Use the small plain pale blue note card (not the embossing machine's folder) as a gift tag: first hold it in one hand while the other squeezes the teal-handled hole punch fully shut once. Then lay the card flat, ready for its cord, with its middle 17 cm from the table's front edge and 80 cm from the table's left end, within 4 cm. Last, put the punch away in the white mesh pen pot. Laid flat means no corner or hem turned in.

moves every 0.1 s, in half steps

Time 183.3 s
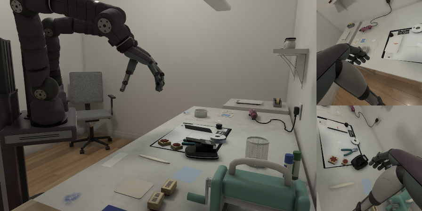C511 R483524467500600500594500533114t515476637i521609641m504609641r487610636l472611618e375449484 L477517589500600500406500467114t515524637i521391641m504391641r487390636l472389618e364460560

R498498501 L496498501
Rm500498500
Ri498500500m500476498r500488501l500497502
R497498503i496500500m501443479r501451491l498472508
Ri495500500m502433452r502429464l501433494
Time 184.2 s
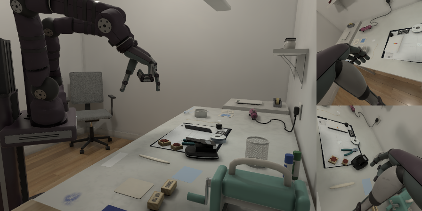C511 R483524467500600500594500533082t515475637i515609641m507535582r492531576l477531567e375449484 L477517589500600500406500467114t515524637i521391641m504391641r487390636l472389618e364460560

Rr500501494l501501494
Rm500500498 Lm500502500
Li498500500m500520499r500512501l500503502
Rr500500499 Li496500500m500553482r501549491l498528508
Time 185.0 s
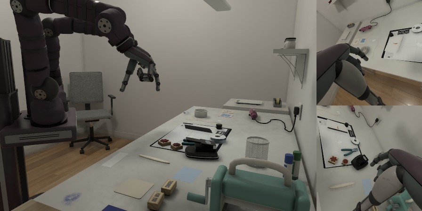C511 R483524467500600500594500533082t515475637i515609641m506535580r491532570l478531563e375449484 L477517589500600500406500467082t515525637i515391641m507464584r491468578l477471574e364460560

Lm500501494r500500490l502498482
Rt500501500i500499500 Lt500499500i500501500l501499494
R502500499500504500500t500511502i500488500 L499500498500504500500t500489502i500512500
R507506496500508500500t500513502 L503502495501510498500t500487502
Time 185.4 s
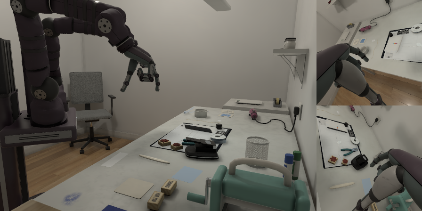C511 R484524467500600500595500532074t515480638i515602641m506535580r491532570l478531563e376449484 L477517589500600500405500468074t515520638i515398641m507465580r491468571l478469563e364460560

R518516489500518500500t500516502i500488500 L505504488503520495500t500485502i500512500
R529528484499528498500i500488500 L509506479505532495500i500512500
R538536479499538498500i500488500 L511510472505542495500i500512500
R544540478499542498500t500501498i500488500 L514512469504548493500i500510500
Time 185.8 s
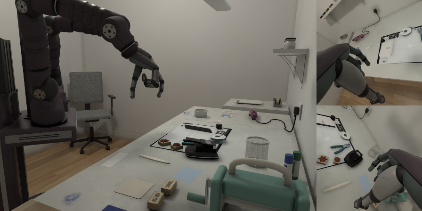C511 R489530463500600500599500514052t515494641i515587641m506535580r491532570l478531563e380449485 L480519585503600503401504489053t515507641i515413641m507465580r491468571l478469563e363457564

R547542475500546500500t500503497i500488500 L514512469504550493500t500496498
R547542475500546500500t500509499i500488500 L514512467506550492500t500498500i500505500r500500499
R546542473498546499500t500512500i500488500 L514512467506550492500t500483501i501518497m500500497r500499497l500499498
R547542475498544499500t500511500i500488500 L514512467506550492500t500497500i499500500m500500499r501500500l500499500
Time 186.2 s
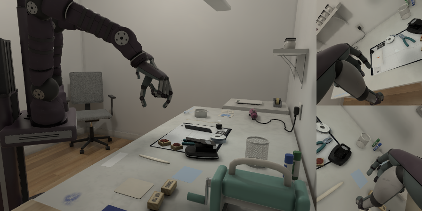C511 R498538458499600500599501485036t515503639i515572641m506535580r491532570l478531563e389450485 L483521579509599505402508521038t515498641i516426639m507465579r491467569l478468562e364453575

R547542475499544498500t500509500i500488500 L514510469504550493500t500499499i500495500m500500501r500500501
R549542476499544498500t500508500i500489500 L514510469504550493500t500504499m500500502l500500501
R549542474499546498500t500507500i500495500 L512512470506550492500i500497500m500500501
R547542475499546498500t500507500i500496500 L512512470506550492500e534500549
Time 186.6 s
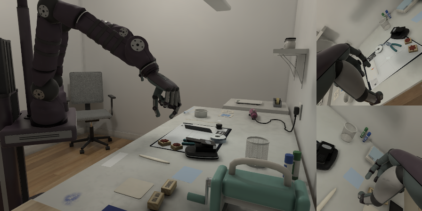C511 R508546454499600501591501458020t515513640i515561641m506535580r491532570l478531563e399453485 L487524573515599506414510551044t515500640i515416640m507465580r491468570l478468563e369450587

R546542473499546498500t500507500 L514510469504550493500
R546542473498546499500t500510500 L514512469504550493500
R548542472498546499500t500509498i501489496m500500499r500500499l500501499 L514510469504550493500
R549540474498546499500t500504500i499500500m500500501r499500500l500501500 L514512469506550492500
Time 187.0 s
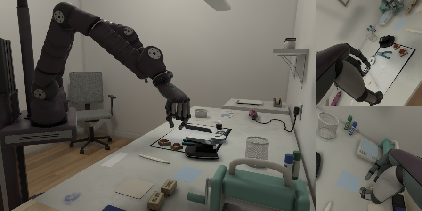C511 R517555448499600500575501434006t515524639i516554639m507535579r491532570l478532562e412458486 L490526567521598504435511575044t515500640i515417640m507465580r491468570l478468563e376452595

R545540475499544498500t500506499i500494498m500500499r500500499l500500499 L514512469506550492500
R542542478499540498500t501514497i501488495m500500496r500500497l500500497 L514514469504550493500
R534542480499530498500t500500501i500503501m500500501r501500500l500499500 L515512471504550493500
R525544487499520498500m500500502r500500501l500500501 L515512471504550493500
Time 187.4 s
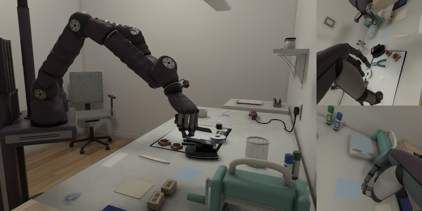C511 R525563444500600500558500419000t516530638i516552638m507535578r492532569l478531561e425466489 L494529561526597500463510592044t515500640i515417640m507465580r491468570l478468563e384456599

R514544490 L514512469506550492500
R509544493500504500500 L514512469506550492500e555540495
R507544496 L514512469507550494500
R505546496 L515512471505550495500
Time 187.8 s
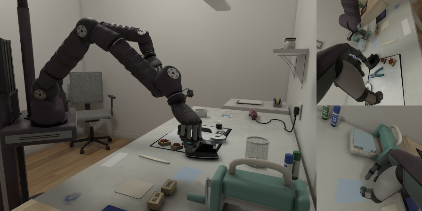C511 R527572443500600501555501417007t515525640i515559641m507535580r491532570l478532562e431471490 L497531554529595495494507600044t515500640i515417640m507465580r491468570l478468563e394462599

R506544498 L515514471505550495500
R505542496 L515514471504550493500
R504534499 L515512471506548492500
R501524498 L515512471506548492500
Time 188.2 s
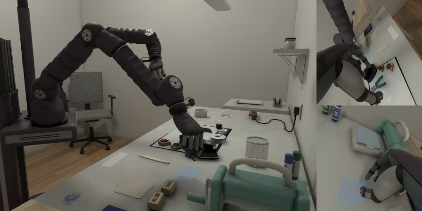C511 R528579442500600500556501417007t515525640i515559641m507535580r491532570l478532562e435475490 L501534549531594489526503597044t515500640i515417640m507465580r491468570l478468563e404472598

R500512500 L512510476505540495500
R500504500 L508508483503530495500
L504502493501516498500
L499500496
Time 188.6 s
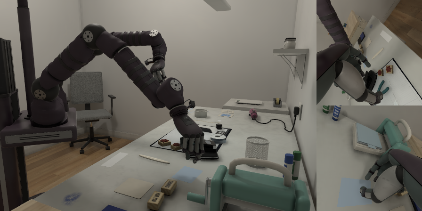C511 R528581442500600500556500417007t515525640i515559641m507535580r491532570l478532562e436476490 L503535545531594485542500591044t515500640i515417640m507465580r491468570l478468563e411481594

L498498499500502500500
hold
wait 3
R497496503
R495494504 L494496502
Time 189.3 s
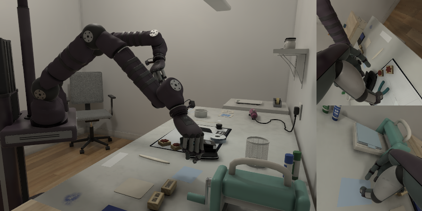C511 R528581442500600500556500417007t515525640i515559641m507535580r491532570l478532562e436476490 L503535545531594485543500590044t515500640i515417640m507465580r491468570l478468563e411482594

hold
L494496502
hold
hold
R498506501
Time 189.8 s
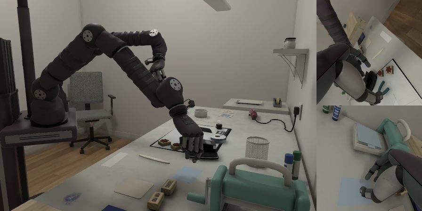C511 R528580442500600500556500417007t515525640i515559641m507535580r491532570l478532562e436476491 L502535545531594485543500590044t515500640i515417640m507465580r491468570l478468563e411481594

R501516502
R503532503
R505544505e523528502
R503546503e523528502
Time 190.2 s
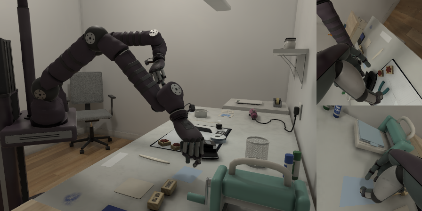C511 R529586443500600500556501417007t515525640i515559641m507535580r491532570l478532562e439479491 L502535545531594485543500590044t515500640i515417640m507465580r491468570l478468563e411481594

R501540502e521526502
R501528502e516520506
R499520502e514516505
R498512501e509512502
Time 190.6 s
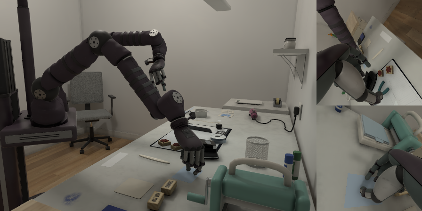C511 R529592443500600500556500417007t515525640i515559641m507535580r491532570l478532562e442482492 L502535545531594485543500590044t515500640i515417640m507465580r491468570l478468563e411481594

R498508501e506510500
Re506508500
hold
Ri500501500
hold
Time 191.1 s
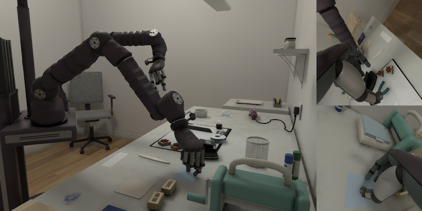C511 R529593443500600501556500417008t515524640i515559640m507535580r491532570l478532562e442483492 L502535545531594485543500590044t515500640i515417640m507465580r491468570l478468563e411481594

Rt500500499i499502500
hold
R496506501e513510523
Re521512546
Rt500503500i500499500e527516559
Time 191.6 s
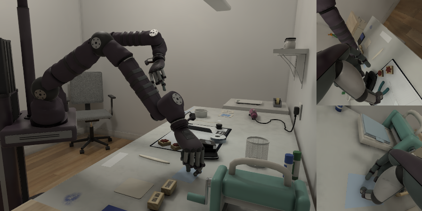C511 R530593443500600501556500417008t515524639i515559640m507535580r491532570l478532562e443483495 L502535545531594485543500590044t515500640i515417640m507465580r491468570l478468563e411481594

R496504501t501507499i501493498m500500497r500500498l500500498e527520559
Rt501512498i501488496m500500496r500500496l500500497e523522554 L496498501
Rt501509498i501491497m500500496e522524548
R498502501t500495502i499507503m500500503r500500502l500500502e520526544
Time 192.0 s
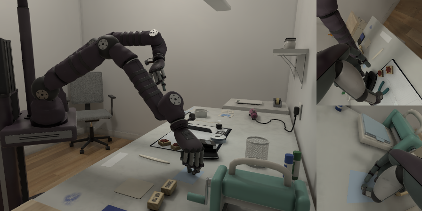C511 R529593443500600501556501417000t515533637i516549637m507535576r491532566l478532560e447486505 L502535545531594485543500590044t515500640i515417640m507465580r491468570l478468563e411481594

R498500501498502501500t499490503i499510504m500500503e519526540
Rt499488503e519526538
Rt500490502i500505501m500500501e516526537
Rt500490502i500504501e515528533
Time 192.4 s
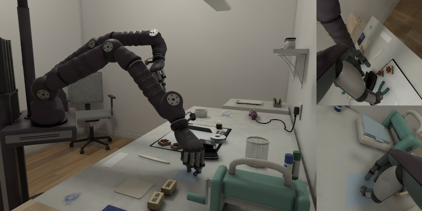C511 R530593442500600500555500416005t515526639i515558640m507535579r491532570l478532563e450489511 L502535545531594485543500590044t515500640i515417640m507465580r491468570l478468563e411481594

Ri500504501e515530533
Rt500493501e515530531
Ri499500500e515532531
Re515534531
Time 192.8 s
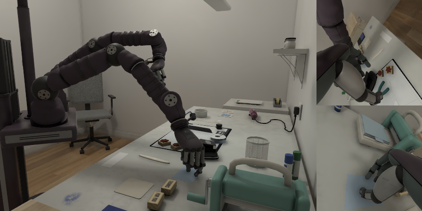C511 R530593442500600500555500416011t515522640i515561641m507535580r491532570l478532563e452494517 L502535545531594485543500590044t515500640i515417640m507465580r491468570l478468563e411481594

Re515536531
Rt500497500i500499500e515538531
Re515542531
Rt499498500e513544532
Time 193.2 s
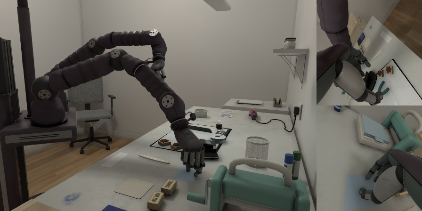C511 R530593442500600500555500416011t515521640i515560641m507535580r491532570l478532563e454499522 L502535545531594485543500590044t515500640i515417640m507465580r491468570l478468563e411481594

Rt500503500i501496499e512546530
Rt500509498i501492497m500500497r500500498l500500498e512550530
Rt501514497i502487495m500500496r500500496l500500497e512552528
R488504501500498500500t501513497m500500496l500500497e508538523
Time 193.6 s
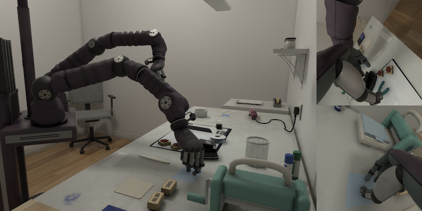C511 R529593443500600500555500416001t515528638i516552638m507535577r491532568l478532561e456507527 L502535545531594485543500590044t515500640i515417640m507465580r491468570l478468563e411481594

R475502501500496500500t500496502i499507503m500500503r500500502l500500502
R449498497500494500500t499490503m500500503
R426496495500494500500t498487504
R409498500500494500500t498490502m499500501
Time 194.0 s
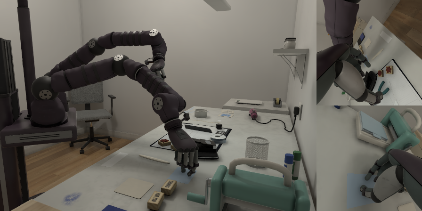C511 R522593442500600500557500418005t516526640i515558640m507535579r491532570l478532563e455503529 L502535545531594485543500590044t515500640i515417640m507465580r491468570l478468563e411481594

R403500510500494500500t498492501i499502500
R403502525i500501500
R404502537t499497500
R406502544
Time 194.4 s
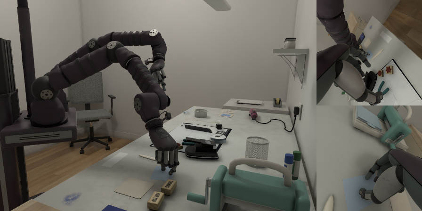C511 R506593445501600500560499420012t515521640i515560641m506535580r491532570l478532563e448488529 L502535545531594485543500590044t515500640i515417640m507465580r491468570l478468563e411481594

R407502546t499499500
R407502546t499500500
R407502546
R412502543t500501500
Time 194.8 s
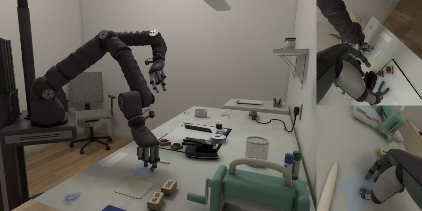C511 R490593453501600500559499420010t515522640i515560641m506535580r491532570l478532563e439476529 L502535545531594485543500590044t515500640i515417640m507465580r491468570l478468563e411481594

R419500539
R429500528
R439500513t499500500
R452500490t499500500
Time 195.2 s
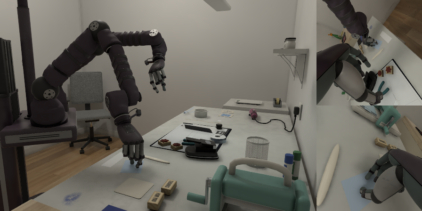C511 R477593457501600500560499420009t515523640i515560641m506535580r491532570l478532563e431467526 L502535545531594485543500590044t515500640i515417640m507465580r491468570l478468563e411481594

R460500467
R461500450t500501500i500499500
R458500439
R452500432
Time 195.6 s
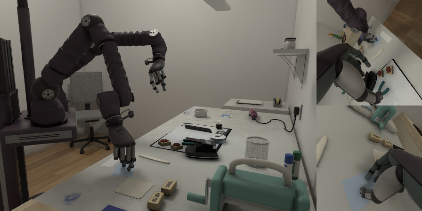C511 R470593450500600500560500420008t515524640i515559641m506535580r491532570l478532563e428463513 L502535545531594485543500590044t515500640i515417640m507465580r491468570l478468563e411481594

R446500426i499500500
R442500425
R438500424
R432500442500502500500
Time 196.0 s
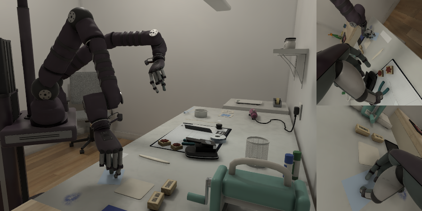C511 R460593437500600500560500420007t515525640i515559640m506534580r491532570l478532563e420460496 L502535545531594485543500590044t515500640i515417640m507465580r491468570l478468563e411481594

R426500464500504500500i500501500e449486442
R423500490500508500500e450484460
R419500506498510501500i500501500
R417500515500512500500
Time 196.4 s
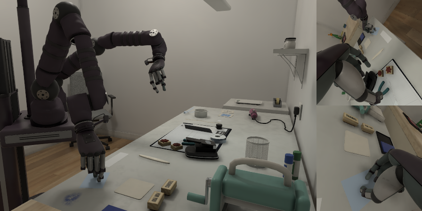C511 R447593432500600500556500417007t515526639i515559640m506535580r491532570l478532563e411457488 L502535545531594485543500590044t515500640i515417640m507465580r491468570l478468563e411481594

R416500519500512500500
R426500518500510500500t499498500
R444500513500508500500t499498501
R465500510t499497501
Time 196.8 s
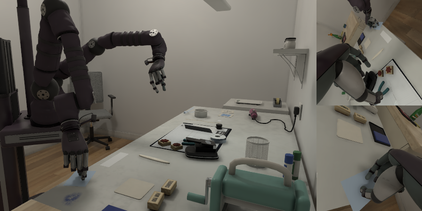C511 R435593435501600500551500414007t515526639i515560640m506535580r491532570l478532563e402454485 L502535545531594485543500590044t515500640i515417640m507465580r491468570l478468563e411481594

R481500505
hold
hold
Rt498496500
hold
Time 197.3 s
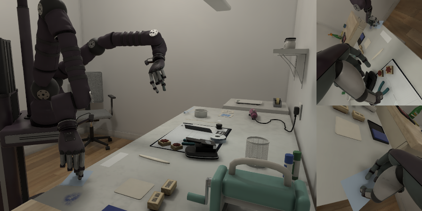C511 R433593435500600500550500413007t515526639i515559640m506535580r491532570l478532563e400453484 L502535545531594485543500590044t515500640i515417640m507465580r491468570l478468563e411481594

R496502501501502502500t498495500
Rt499496501
R498502501503506503500t499496501
R496502499505512503500t500501500i500498500l500500499
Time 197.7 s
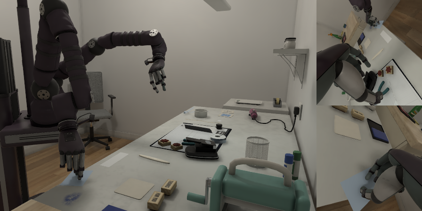C511 R433593435499600501548501412007t515525639i515558640m506535580r491532570l478532563e401454485 L502535545531594485543500590044t515500640i515417640m507465580r491468570l478468563e411481594

R493504498504522501500t501506499i501494498m500501497r500500497l500500497
R491504498502532501500t501510498i501492497m501500496r500500496
R493502498501538502500m501500496l500500497
R495502495500540500500i500496499m500500496r500501496l500501497
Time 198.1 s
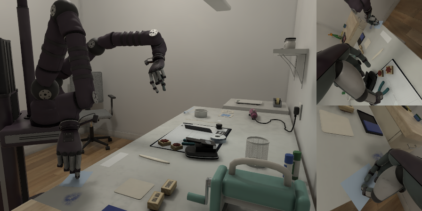C511 R431594435499600503530504405000t515531638i516551637m507535575r491533566l478532559e409455491 L502535545531594485543500590044t515500640i515417640m507465580r491468570l478468563e411481594

R496500495500540500500t500493502i499508504m500500503r500500504l500500503
R495500495500540500500t500490503m500500503
R497500497498538501500t499489503i499508503m500499504r500499505
R498502499498536501500t499489502i499509502m500500503
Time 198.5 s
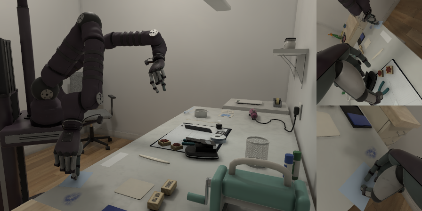C511 R431593434500600503506503400001t516529639i516554639m507534578r491532570l478532563e427463508 L502535545531594485543500590044t515500640i515417640m507465580r491468570l478468563e411481594

R498502499500532500500t498489502i498509503e612612621
R496502501500528500500t499489501i499508502
R496502501500520500500i498508503
Rt500493501i499508502
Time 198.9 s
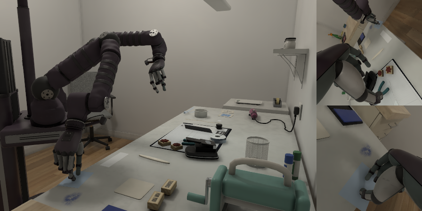C511 R431593433500600503490503401011t514520640i515557640m507534580r491532570l478532563e443480526 L502535545531594485543500590044t515500640i515417640m507465580r491468570l478468563e411481594

R498502501500504500500i498508503
Rt500499501i498509503
Rt501500500
Rt501501500i499509502
R496504499500502500500t501502500
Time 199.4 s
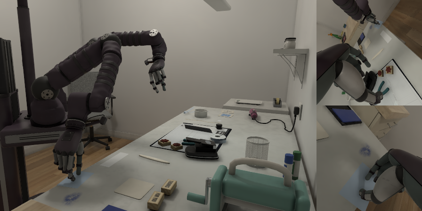C511 R431593433500600503489503401013t515519640i515559640m507535580r491532570l478532563e444482528 L502535545531594485543500590044t515500640i515417640m507465580r491468570l478468563e411481594

R494504493t500504499
R490504486500510500500t500505499
R485504477500522500500
R481502470500532500500
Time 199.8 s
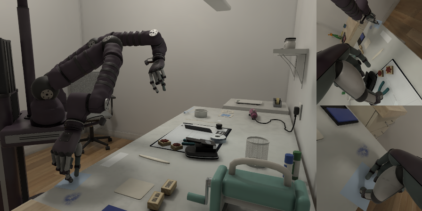C511 R429593431500600502483502401009t515524640i515560640m507535580r491532570l478532563e447486528 L502535545531594485543500590044t515500640i515417640m507465580r491468570l478468563e411481594

R481502468500540500500
R478502467500544500500i500506503
R479504468500544500500
R481504470500540500500
